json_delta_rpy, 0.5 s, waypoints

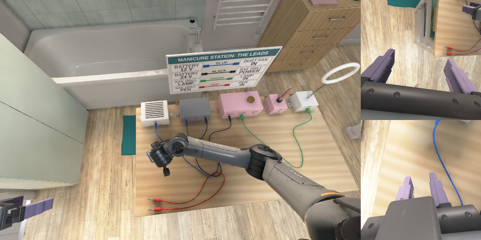R 441 23 931, 39 9 -92, 23 -97 0, 34. L 328 376 1215, 16 -28 -95, -37 -91 20, 94. Base. Head -19 66. Camera 216 -19 1726, 38 -13 -91, -33 -94 0

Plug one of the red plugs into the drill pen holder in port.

{"right": {"position": {"x": -155.0, "y": 26.9, "z": -0.3}, "rotation": {"roll": -0.2, "pitch": 0.6, "yaw": 35.2}}, "left": {"position": {"x": 0.0, "y": -0.1, "z": -0.1}}, "base": {"forward": -0.1, "left": 0.0, "turn_left": 0.0}}
